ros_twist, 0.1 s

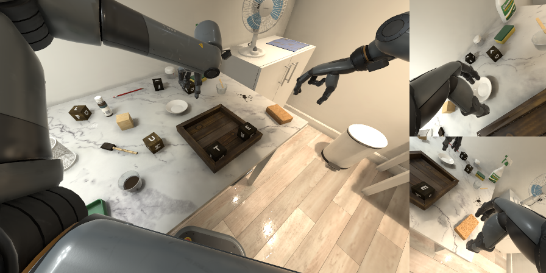R 635 -259 159, -1 0 -100, 65 76 -1, 64, tips 17 7 124, 27 87 125, 6 87 125, -13 40 67. L 620 186 131, -9 7 -99, -66 -75 0, 68, tips 16 -5 123, 27 -89 125, 6 -89 124, -13 -40 67. Base. Head 13 50. Camera 125 17 441, 63 14 -76, 22 -98 0

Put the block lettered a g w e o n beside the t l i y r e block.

right_twist: {linear: {x: 0.000, y: 0.000, z: 0.000}, angular: {x: 0.00, y: 0.00, z: 0.00}}
right_gripper: {position: 0.064}
right_thumb: {thumb_x: 0.000, thumb_y: 0.000, thumb_z: 0.000}
right_index: {index_x: 0.000, index_y: 0.000, index_z: 0.000}
right_middle: {middle_x: 0.000, middle_y: 0.000, middle_z: 0.000}
right_ring: {ring_x: 0.000, ring_y: 0.000, ring_z: 0.000}
left_twist: {linear: {x: 0.253, y: 0.099, z: 0.004}, angular: {x: -0.08, y: -0.08, z: 0.01}}
left_gripper: {position: 0.068}
left_thumb: {thumb_x: 0.000, thumb_y: 0.000, thumb_z: 0.000}
left_index: {index_x: 0.000, index_y: 0.000, index_z: 0.000}
left_middle: {middle_x: 0.000, middle_y: 0.000, middle_z: 0.000}
left_ring: {ring_x: 0.000, ring_y: 0.000, ring_z: 0.000}
cmd_vel: {linear: {x: 0.000, y: 0.000}, angular: {z: 0.00}}
head: {pan: 0.00, tilt: 0.00}
